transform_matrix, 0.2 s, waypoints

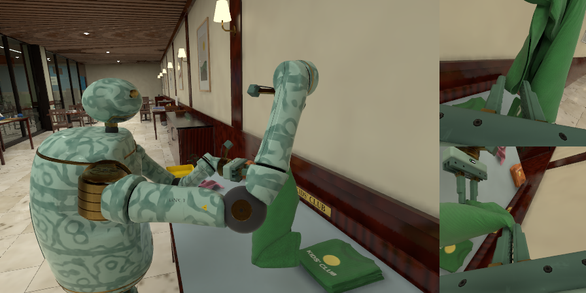R 541 -170 563, 30 81 -50, 17 47 87, 4. L 530 -79 370, 71 -70 0, -70 -71 -1, 25. Base. Camera 167 -831 659, 27 93 -23, 96 -28 -3
right matrix: -0.940 0.166 0.298 0.541 0.341 0.470 0.814 -0.170 -0.005 0.867 -0.498 0.563; gripper: 0.004
left matrix: -0.008 -0.701 0.713 0.530 -0.007 -0.713 -0.701 -0.079 1.000 -0.010 0.001 0.370; gripper: 0.025
base: 0.000 0.000 0.000

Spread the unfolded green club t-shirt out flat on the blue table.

right matrix: -0.936 0.172 0.308 0.541 0.353 0.467 0.811 -0.170 -0.005 0.867 -0.498 0.563; gripper: 0.006
left matrix: -0.010 -0.704 0.710 0.530 -0.006 -0.710 -0.704 -0.079 1.000 -0.011 0.003 0.371; gripper: 0.012
